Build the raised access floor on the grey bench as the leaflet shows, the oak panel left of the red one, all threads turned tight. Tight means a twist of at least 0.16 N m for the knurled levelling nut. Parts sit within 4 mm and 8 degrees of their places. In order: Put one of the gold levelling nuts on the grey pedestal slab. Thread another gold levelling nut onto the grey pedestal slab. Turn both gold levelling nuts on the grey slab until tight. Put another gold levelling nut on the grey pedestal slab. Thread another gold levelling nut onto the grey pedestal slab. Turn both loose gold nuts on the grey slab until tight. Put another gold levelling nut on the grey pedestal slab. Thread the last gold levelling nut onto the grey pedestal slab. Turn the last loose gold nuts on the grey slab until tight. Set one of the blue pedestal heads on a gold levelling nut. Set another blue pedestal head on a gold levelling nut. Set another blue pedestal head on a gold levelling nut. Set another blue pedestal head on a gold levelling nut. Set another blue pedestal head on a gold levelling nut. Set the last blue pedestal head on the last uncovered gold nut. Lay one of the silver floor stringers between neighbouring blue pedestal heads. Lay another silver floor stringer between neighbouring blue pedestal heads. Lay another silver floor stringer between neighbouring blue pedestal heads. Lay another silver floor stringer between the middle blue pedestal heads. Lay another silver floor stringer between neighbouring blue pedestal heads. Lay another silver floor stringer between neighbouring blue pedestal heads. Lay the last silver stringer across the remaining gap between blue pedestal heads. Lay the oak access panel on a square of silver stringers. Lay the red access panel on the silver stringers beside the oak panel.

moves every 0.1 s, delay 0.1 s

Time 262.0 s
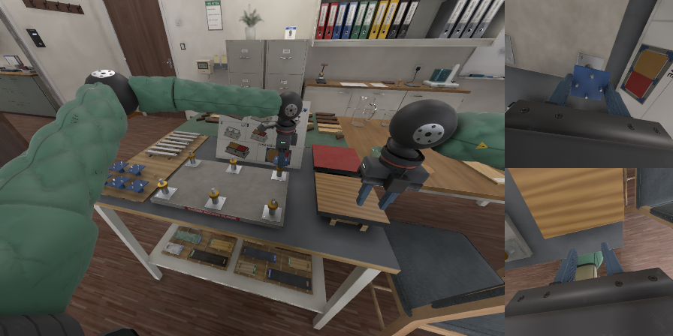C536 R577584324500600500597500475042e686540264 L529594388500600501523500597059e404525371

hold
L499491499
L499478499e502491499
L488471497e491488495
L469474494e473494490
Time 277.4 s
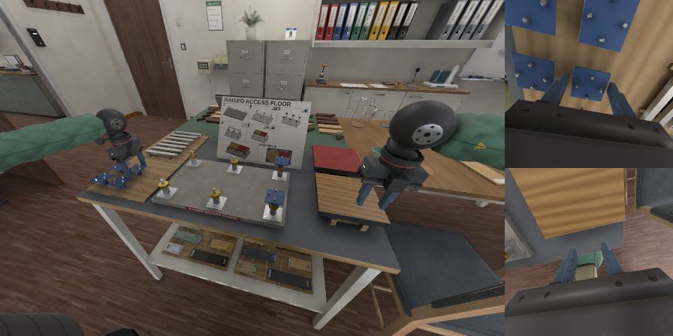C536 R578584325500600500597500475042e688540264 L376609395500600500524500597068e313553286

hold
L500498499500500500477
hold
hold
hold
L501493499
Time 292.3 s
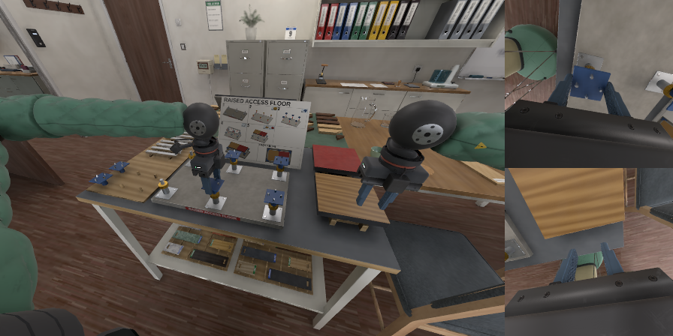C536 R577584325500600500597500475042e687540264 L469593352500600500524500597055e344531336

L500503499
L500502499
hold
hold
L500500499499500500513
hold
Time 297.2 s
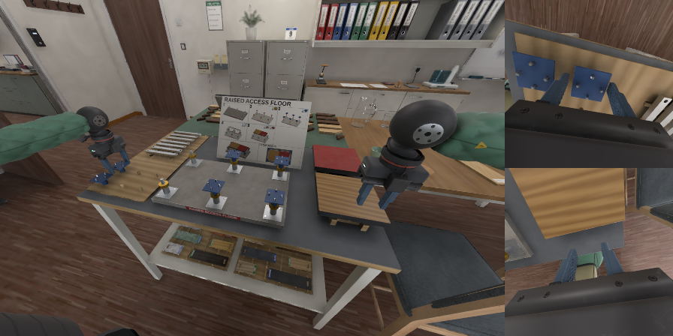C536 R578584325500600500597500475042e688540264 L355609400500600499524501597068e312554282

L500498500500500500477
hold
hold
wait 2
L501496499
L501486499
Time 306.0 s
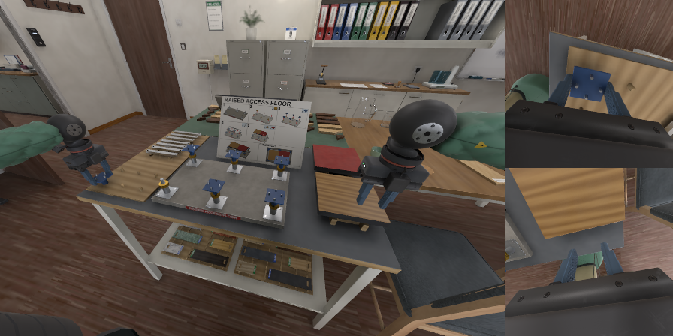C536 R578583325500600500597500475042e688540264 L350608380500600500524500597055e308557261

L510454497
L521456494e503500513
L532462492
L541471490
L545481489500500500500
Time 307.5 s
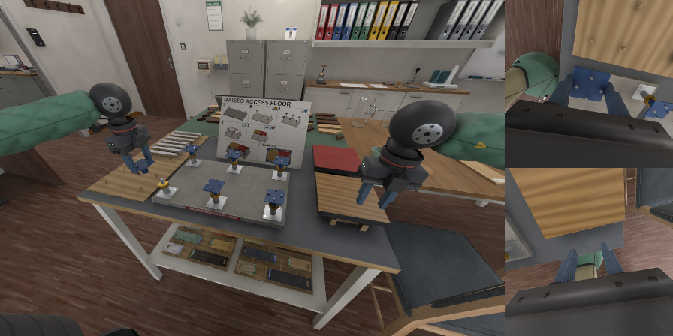C536 R578584325500600500597500475042e687540264 L409584367499600500524500597055e313551288

L525507494
L512504496
L504503497
hold
hold
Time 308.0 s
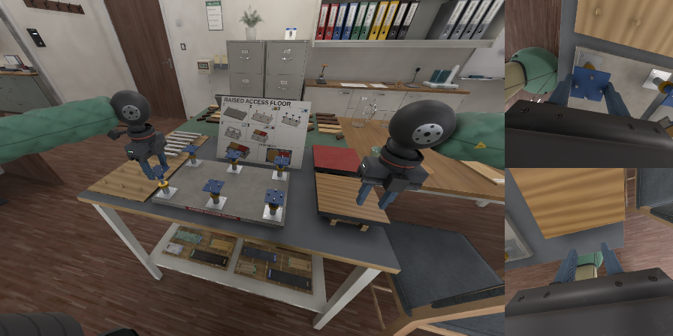C536 R577584325500600500597500475042e687540264 L420588364500600500524500597055e316549295

hold
hold
L501499499
L500501499
L500503499
L501503499
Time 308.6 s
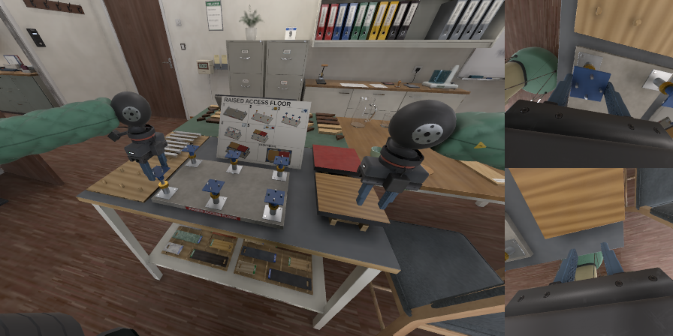C536 R577584325500600500597500475042e687540264 L420589364500600500524500597055e316549295

L501503499
L501504498
L500504498
L500504499
L501504499
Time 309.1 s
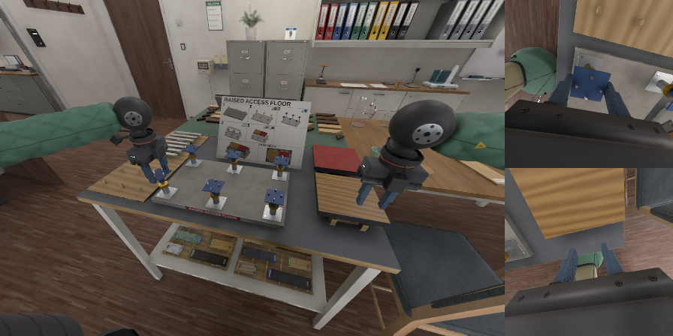C536 R577584325500600500597500475042e687540264 L420592364500600500524500597055e316550294

L501504499
L501502499
L501500499
L501499499
hold
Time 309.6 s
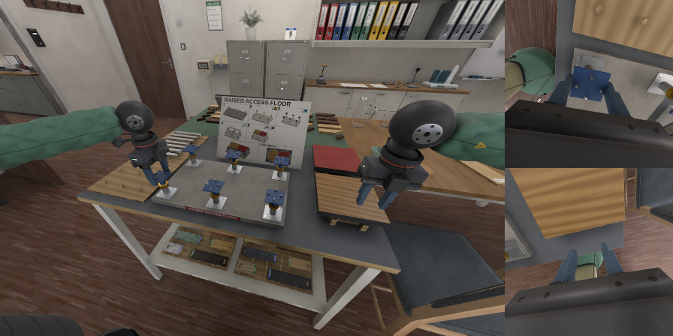C536 R577584325500600500597500475042e687540264 L420594364500600500524500597055e316550294

hold
L501498499500500500513
hold
hold
L500498498
hold
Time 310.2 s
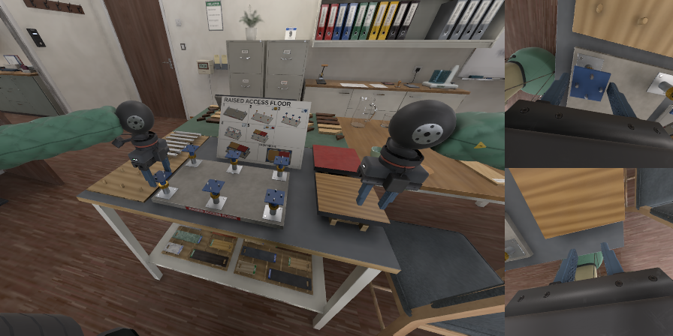C536 R577584325500600500597500475042e687540264 L420594364500600500524500597068e316550294

L500491499
L501478499
L496472510
L487474526
L480482538
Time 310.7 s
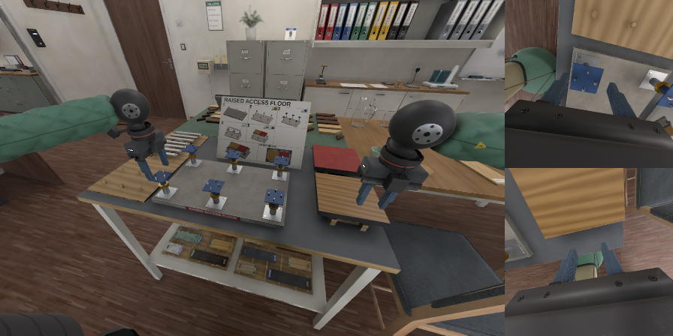C536 R577584325500600500597500475042e687540264 L418586368500600500524500597068e316549295

L476489544
L475494547
L476497546e508495517
L476498546e508494517
L476498547e510494520
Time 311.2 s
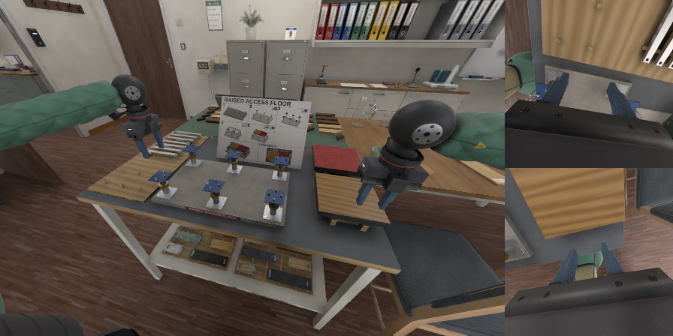C536 R577584325500600500597500475042e687540264 L406582392500600499524500597068e319547301

L476499546
L475500547501499501500
L475503547
L476507546
L477515543501500500500
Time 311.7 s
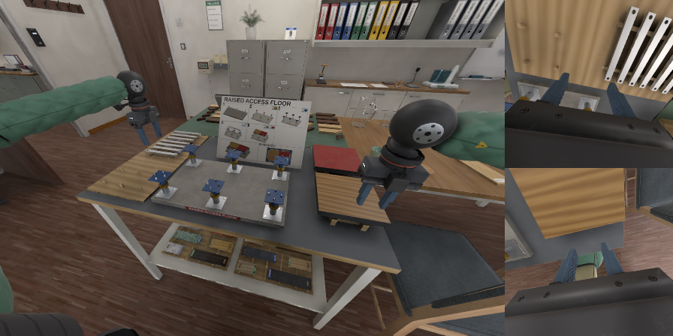C536 R578583325500600500597500475042e687539264 L392583417500600500524500597068e324545310

L479524539
L483530531e512503519
L491532519e509502514
L496525508e506505510
L499515502e504506507
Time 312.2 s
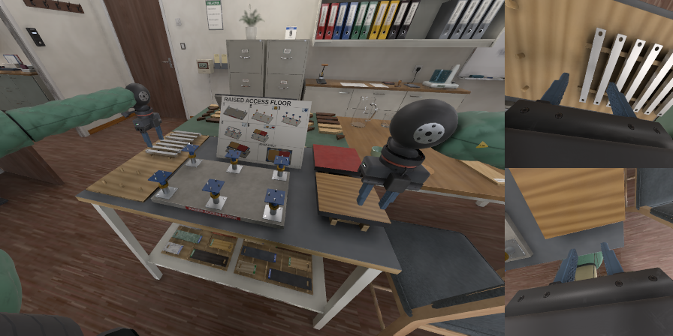C536 R578583324500600500597500475042e687539263 L384598433500600500524500597068e329546318

L500506499e503504505
L501501499e504501506
hold
L501498499
hold
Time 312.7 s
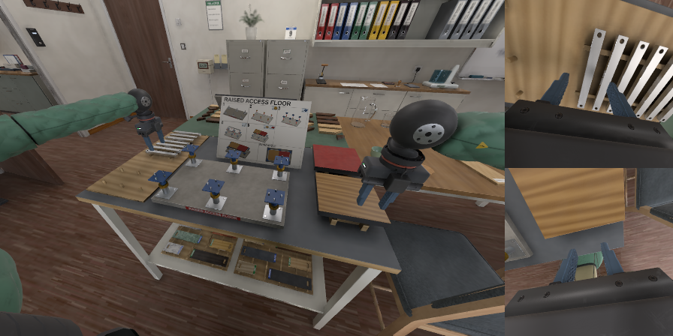C536 R578584325500600500597500475042e687540263 L383601434500600500524500597068e329548319

hold
L501498499500500500460
L501498499500500500460
L501498499500500500460
L501497498500500500469
hold
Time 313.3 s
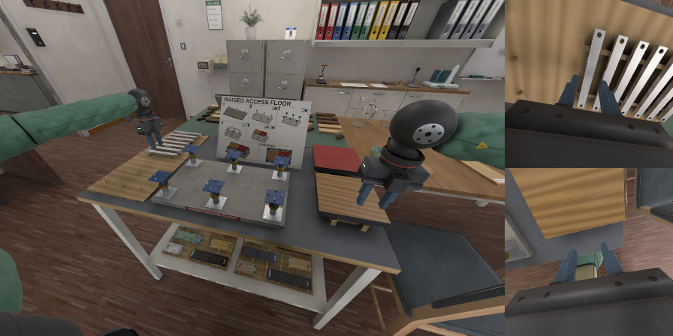C536 R578584325500600500597500475042e687539263 L383601433500600500524500597028e329548319

L500498499
L500500499
L501507499
L501515499
L501522499
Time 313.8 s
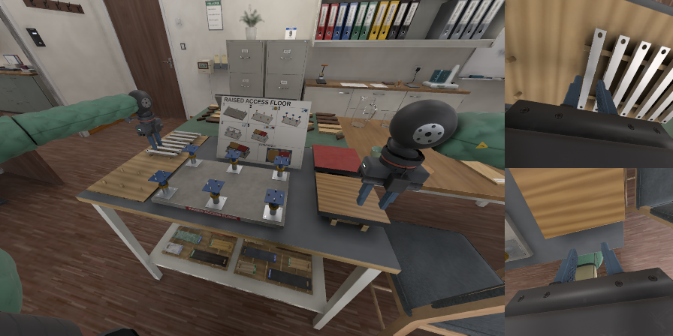C536 R578584325500600500597500475042e687539264 L383603434500600500524500597027e329548319

L501523499
L501516499
L501507499
hold
hold
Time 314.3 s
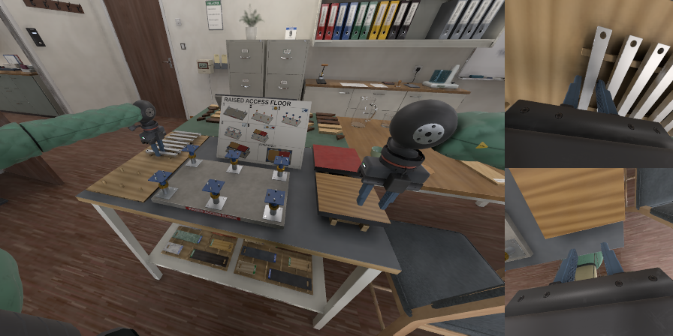C536 R578584324500600500597500475042e687539263 L384613434500600500524500597027e329551319

L501498499500500501481
hold
hold
hold
hold
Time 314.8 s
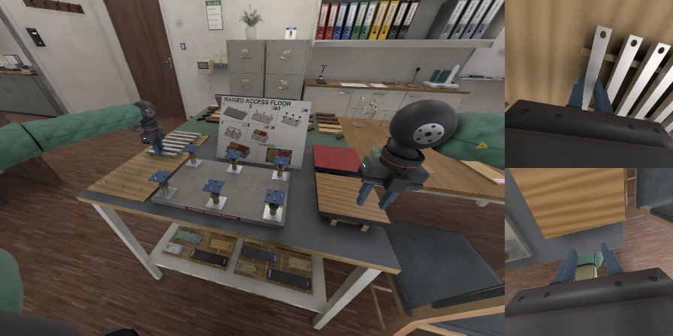C536 R578584325500600500597500475042e687539263 L384613434500600500524500597017e329551319

L500492499
L500482499
L503468497e503492504
L506455494e503487503
L514450488
L522452481
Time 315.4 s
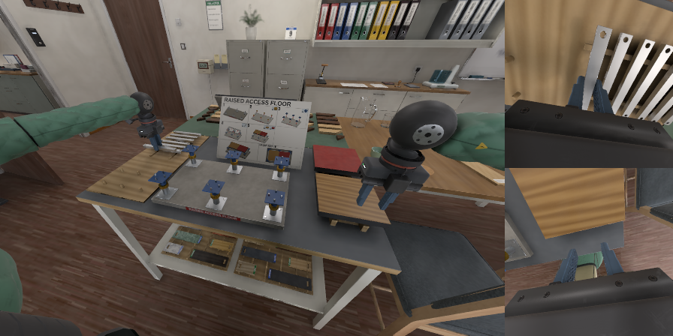C536 R578584324500600500597500475042e688539263 L385601433500600500524500597017e329547318

L532460475
L538471469
L542483466e502496503
L544490463e502496503
L544495463e503495504
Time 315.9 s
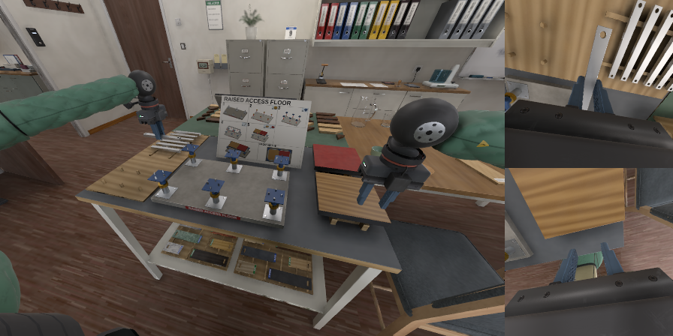C536 R578583325500600500597500475042e687539264 L401583419499600500524500597017e328544317

L545498462
L546498463
L546499464
L546499463
L546499462e511496516
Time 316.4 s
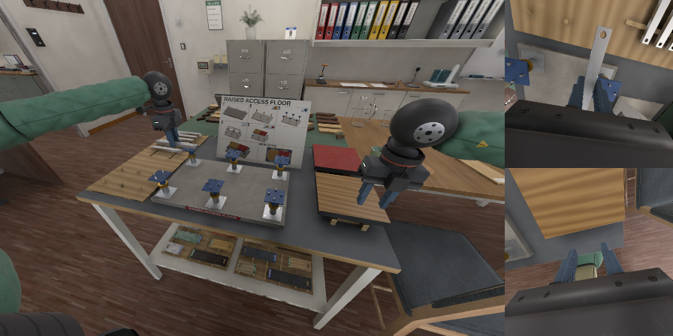C536 R577583325500600500597500475042e687539264 L424582401499600500524500597017e329542319

L546498463e512492517
L546498463
L546499462
L545499463
L546499463e522491526
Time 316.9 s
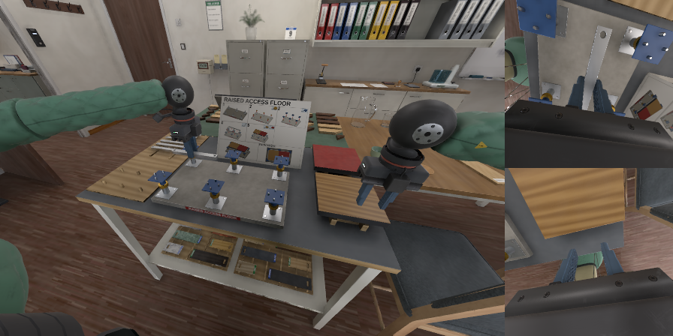C536 R577584325500600500597500475042e687539264 L448582382499600500524500597017e335540327

L545499464
L546498463
L545499462
L544501463e535490531
L545503463e539488532
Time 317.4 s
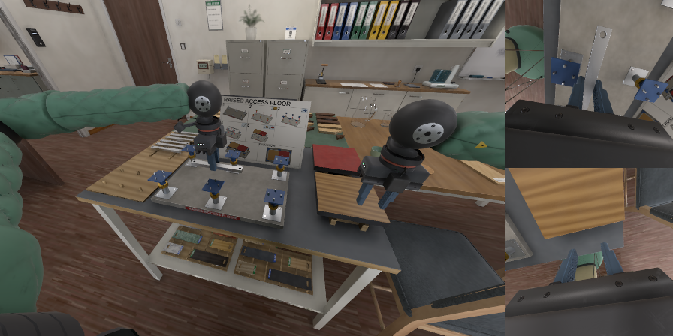C536 R577584325500600500597500475042e687539264 L471582363499600500524500597017e348535341

L541504467
L534507472
L522508481
L511507489
L503504496
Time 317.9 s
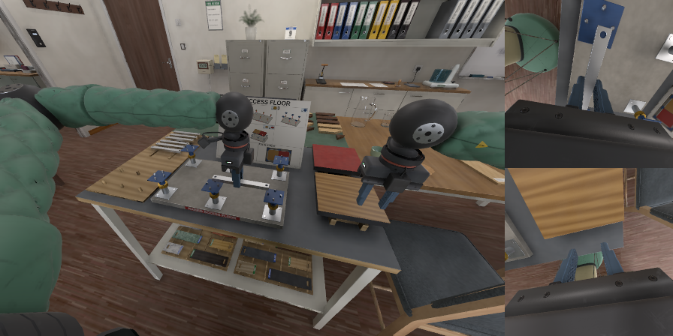C536 R577584325500600500597500475042e686539264 L490586347499600500524500597017e365531354

hold
hold
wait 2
L499499499
L498499499
L497499499
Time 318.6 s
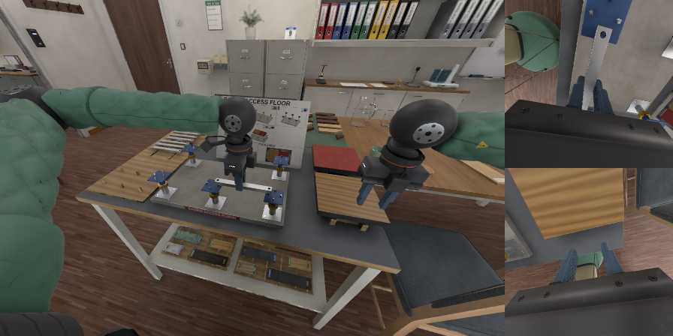C536 R577584325500600500597500475042e687539264 L491588346499600500524500597017e366531355

hold
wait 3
L500499500
L500500500501500499500
L500502499
L499504498
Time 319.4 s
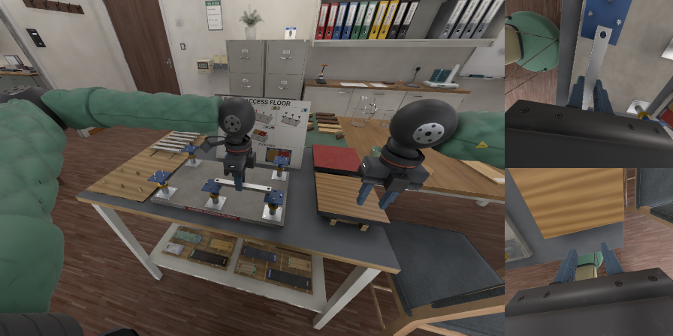C536 R577584325500600500597500475042e687539264 L491588346500600501524499597017e366532354

L499505499
L500504499
L500504499
L499503499
L499501499
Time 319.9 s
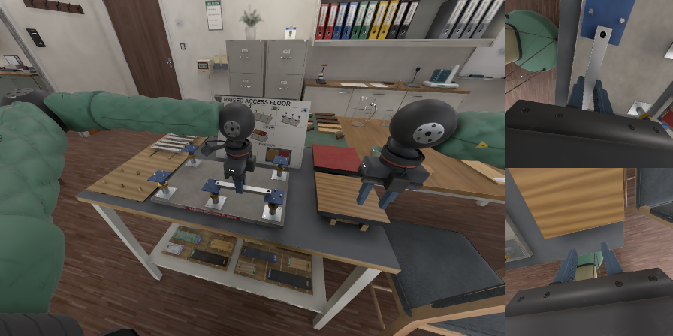C536 R577584325500600500597500475042e687539264 L491591346500600501524499597017e366533355

hold
hold
L499500499500500500510
hold
hold
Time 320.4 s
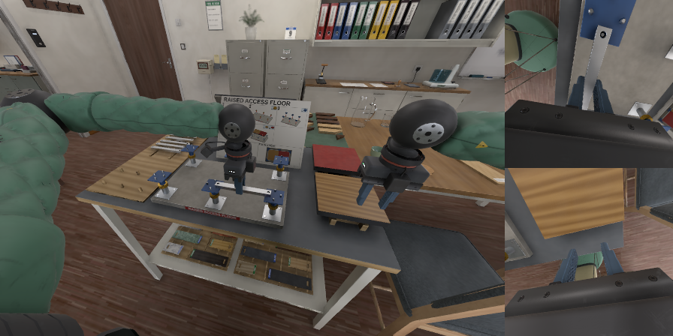C536 R577584325500600500597500475042e687539264 L491591346500600500524500597019e366534355

hold
L500494499
L500482499e500490499
L494473504
L481473516
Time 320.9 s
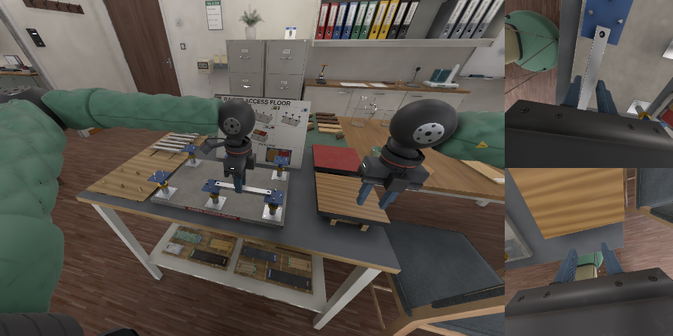C536 R577584324500600500597500475042e687539264 L491587346500600501524499597027e366532354

L469480527
L462487533
L459493536e469511476
L460497535e472510477
L459498536e474509477
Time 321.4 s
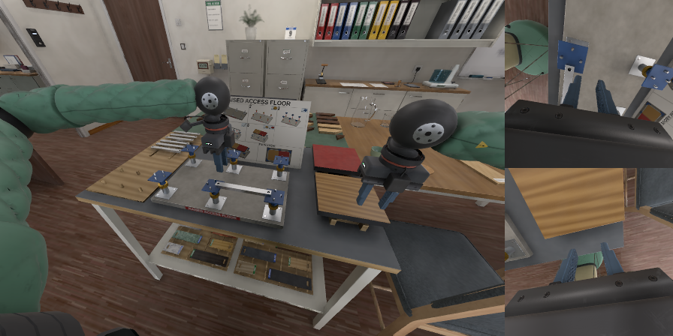C536 R577584325500600500597500475042e687539264 L474580362500600500524500597027e351533343

L460499536
L460499535
L460499535
L460499535
L460499536e490504488
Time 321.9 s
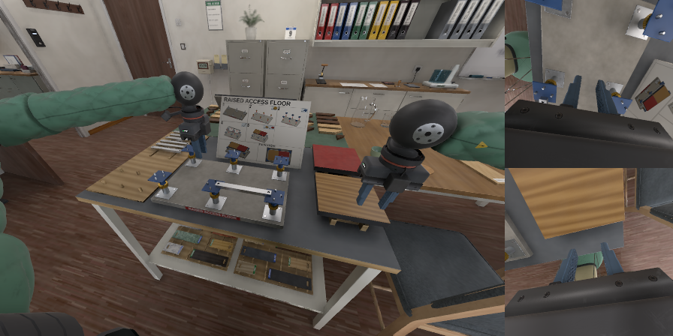C536 R577584325500600500597500475042e687539264 L452580382500600500524500597027e339538331

L460498537
L461498536
L461499535
L461498535
L461498536e499502499
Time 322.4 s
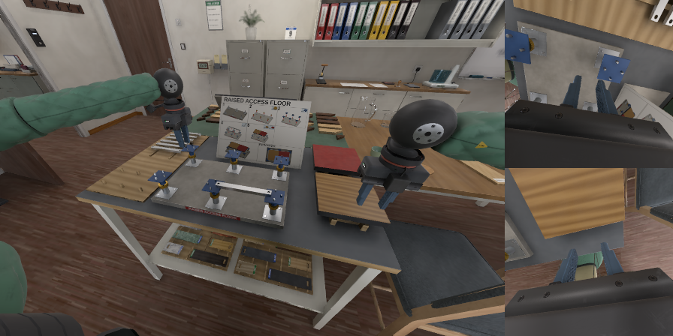C536 R577584325500600500597500475042e687539264 L429580403500600500524500597027e332541323

L461498536e501498501
L461498536
L461498535
L462500535
L461501536500501501500
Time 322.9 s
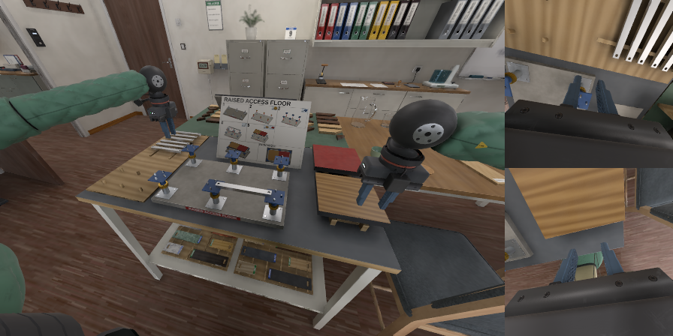C536 R577584325500600500597500475042e687539264 L410580421501600500524500597027e332542322

L462506535e508501511
L464512533e509500512
L467520530
L473530526
L481537519
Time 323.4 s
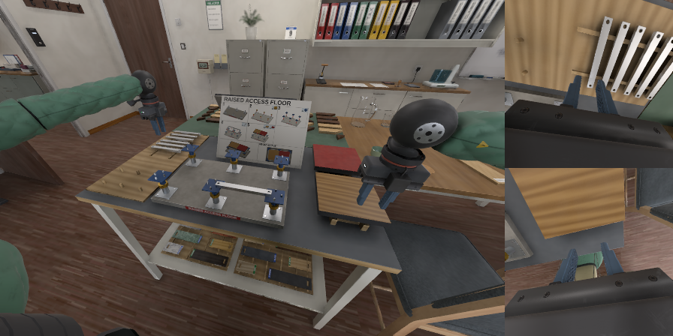C536 R577583324500600500597500475042e687539264 L390587439500600499524501597027e334543325

L490536511
L497530504501500500500
L500524500
L501523498e504506506
L501521499e505504507
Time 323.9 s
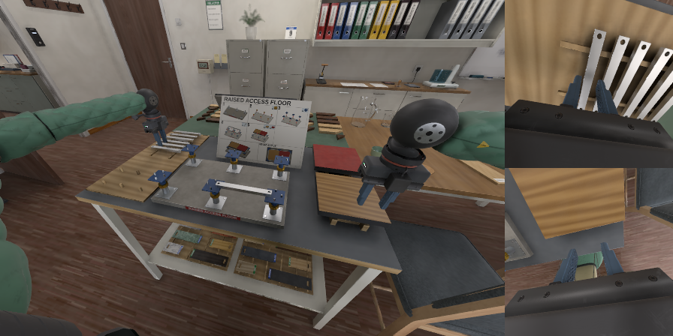C536 R578583324500600500597500475042e687539263 L385605443500600500524500597027e335548327

L501518499
L501513499
L501506499
hold
hold
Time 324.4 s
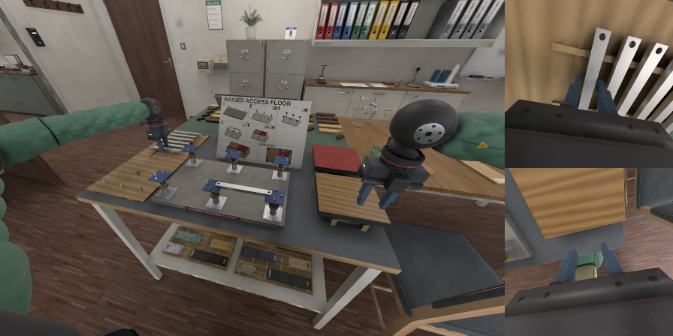C536 R577583324500600500597500475042e687539263 L385613443500600500524500597027e335550327

hold
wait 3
L502498498
L502497498
hold
hold
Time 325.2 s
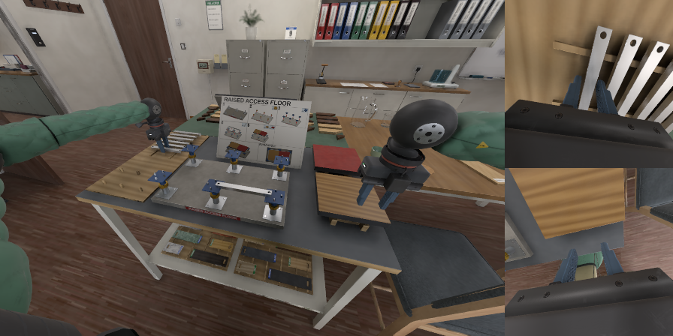C536 R577583324500600500597500475042e687539263 L386613443500600500524500597027e335550327

hold
L501498499500500500480
hold
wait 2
L501495499
L501486499
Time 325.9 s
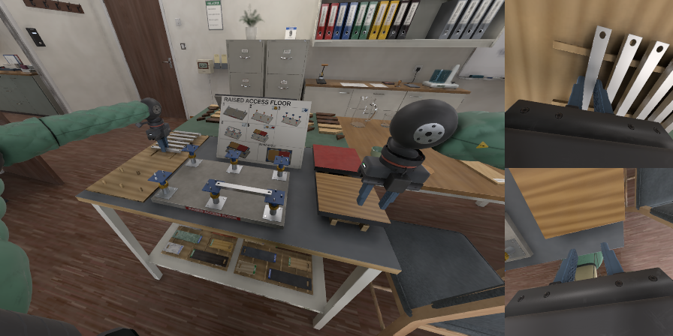C536 R577583324500600500597500475042e687539263 L386613443500600500524500597017e335550327

L502473498500502500500
L505459496500507500500
L511452493500512500500e505486505
L521451488500514500500
L530458483500514501500
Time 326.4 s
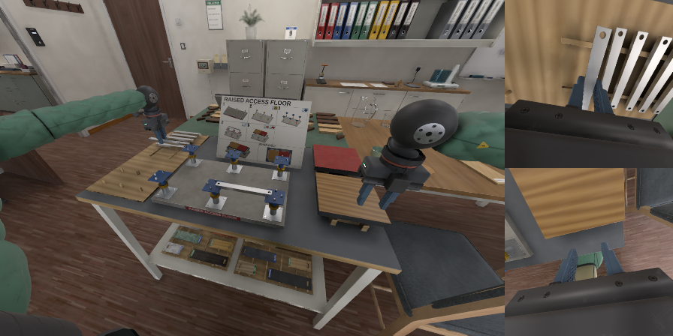C536 R578583324500600500597500475042e688539263 L388598442500600500534500594017e335546327

L539467478500514500500
L543479475500514500500
L546487473500514500500e507494508
L549492471499514500500e508493509
L548495472499513500500
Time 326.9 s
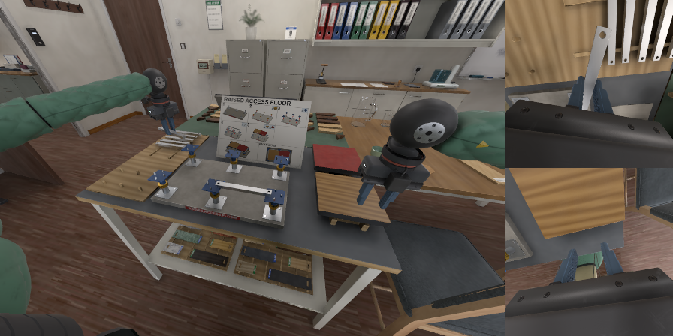C536 R577583324500600500597500475042e687539263 L408583431500600501557500582017e336542328

L549498472500514500500
L550499471500515499500
L548499472499514499500e514497516
L549498472499514500500e516495518
L549497472500514500500e519495520
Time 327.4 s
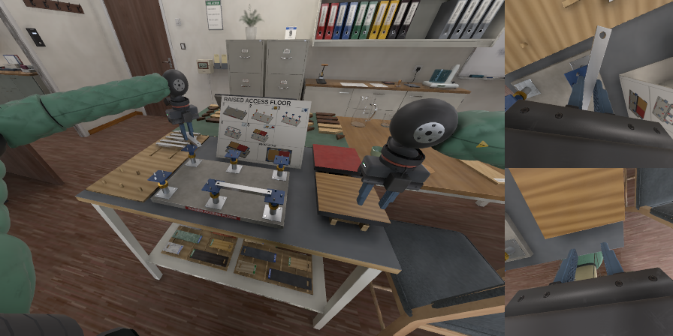C536 R577583325500600500597500475042e687539264 L434583416500600500576500565017e340540332

L550499471500514500500
L548498472500513499500
L548498473500514499500
L548498472500514500500e526495524
L548498472500514500500e530492525
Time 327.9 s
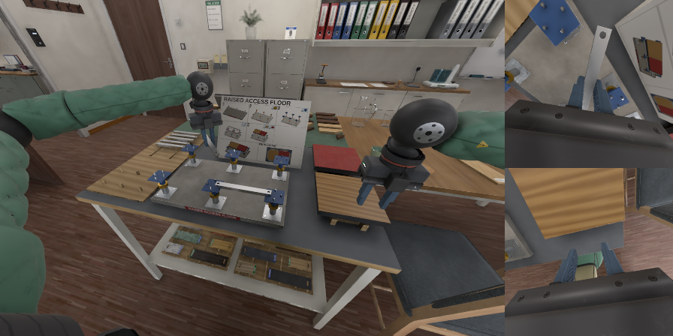C536 R577583324500600500597500475042e687539264 L459582402500600500590500543017e349538342

L549498471500514500500e530495525
L548499472500514500500e531499525
L548498473499514499500e536498526
L547498473499514499500e538496525
L547498472500514500500e540496525
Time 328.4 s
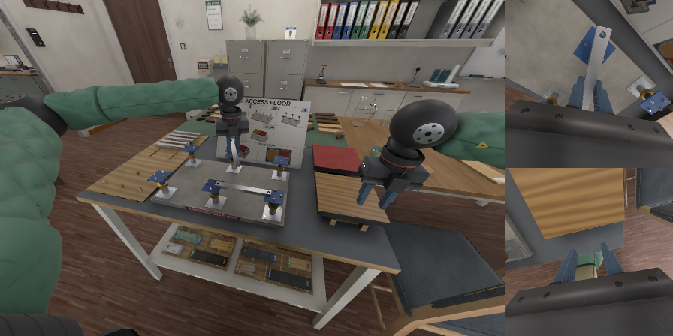C536 R577584324500600500597500475042e687539264 L485583387500600500598500518017e364535354

L548499471500514500500e542497525
L547500473500513500500e542497523
L547502473500514499500e545500522
L544504474500514499500e543503520
L538507477500514499500e539504517
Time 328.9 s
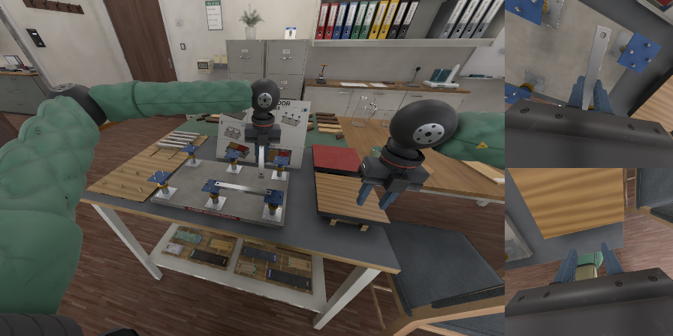C536 R577584324500600500597500475042e686539264 L510583373499600500600501493017e385532366

L527508483500512500500
L514508490
L505505496
L500501499500500499500
hold
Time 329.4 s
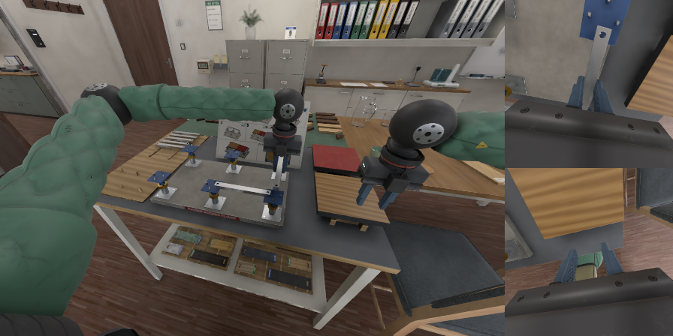C536 R577584324500600500597500475042e686539264 L523588366500600500597501477017e398533371

L499498499
hold
hold
hold
L497499499
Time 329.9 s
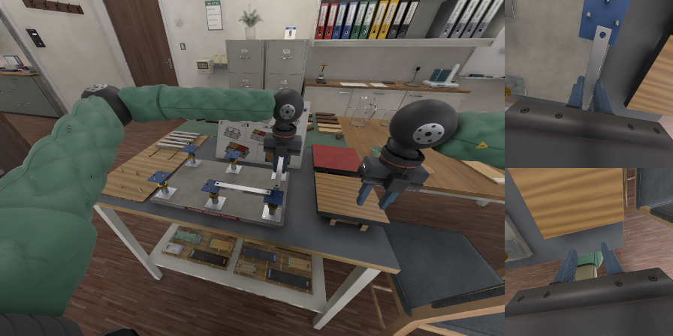C536 R577584324500600500597500475042e686539264 L523588366500600500597500477017e398534371

hold
L497499499
hold
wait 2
L499499500
L499500500500501500500
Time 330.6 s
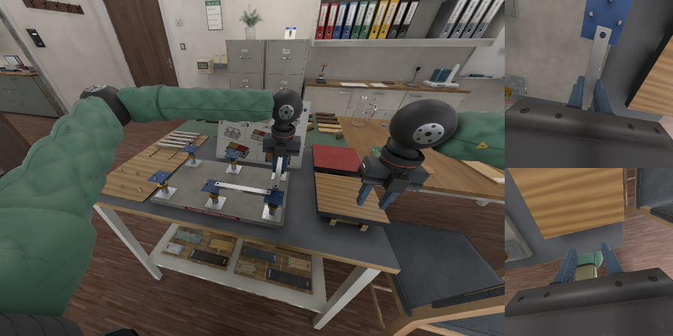C536 R577584324500600500597500475042e686539264 L523588366500600500597500477017e397534371

L499501499
L499503499
L499504499
L499504499
L499503499
